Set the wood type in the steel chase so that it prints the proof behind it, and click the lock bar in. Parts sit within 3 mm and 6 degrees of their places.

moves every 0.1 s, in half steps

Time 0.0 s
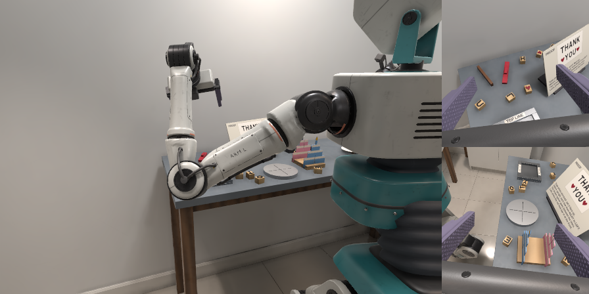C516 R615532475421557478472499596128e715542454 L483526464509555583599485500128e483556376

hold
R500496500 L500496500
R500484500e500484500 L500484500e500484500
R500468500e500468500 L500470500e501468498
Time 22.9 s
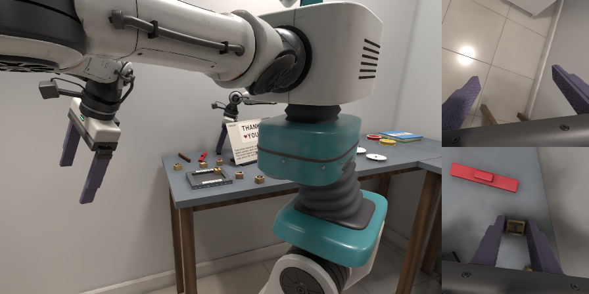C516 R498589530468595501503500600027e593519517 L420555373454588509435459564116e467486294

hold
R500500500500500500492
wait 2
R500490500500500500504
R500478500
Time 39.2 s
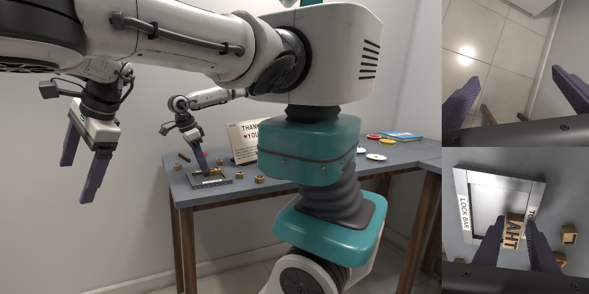C516 R487587462532595508469503595034e533510487 L420555373454588509435459564116e467487294

hold
hold
hold
R500494500
R500484500
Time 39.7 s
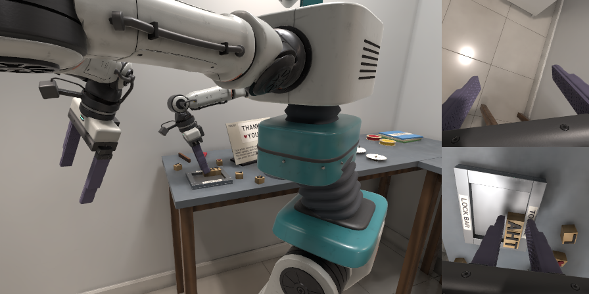C516 R487586462532594508468503595034e533509487 L420555373454588509435459564116e467487294

R500474500
R498464500499500502512
R495446503497490515500
R491430506495478532500
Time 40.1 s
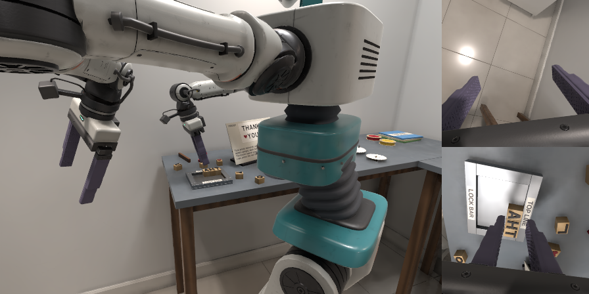C516 R486576462523597508463501593036e535505491 L420556373454588509435459564116e467487294

R490414517496468544500
R489404531499462548500
R491408551503458547500
R494420571510454543500
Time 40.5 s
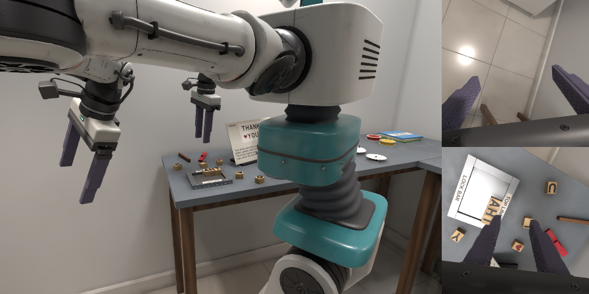C516 R484556471484598510440482578046e551495508 L420555373454588509435459564116e467487294

R499440591518454535500
R502460604525454527500
R506478614531456519500
R513490618535456510500
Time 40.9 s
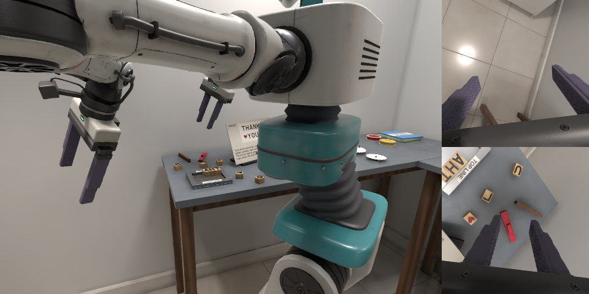C516 R485548495461590520423456547046e573492519 L420555373454588509435459564116e467486294

R523498616537456502500
R537500613537456493500
R552500607535458484500
R567500602533458474500
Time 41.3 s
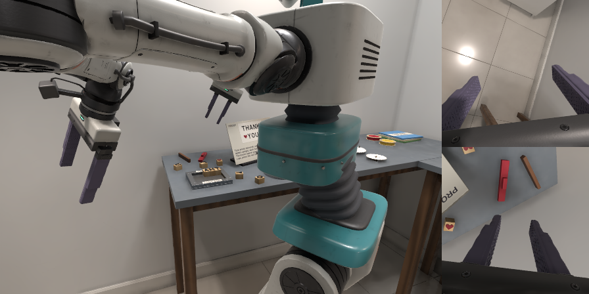C516 R494548519459586530411455507046e591491522 L420555373454588509435459564116e467487294

R579500591527458467500
R588502580522458462500
R596506570513458460500e558486495
R603510562507458459500e552486492
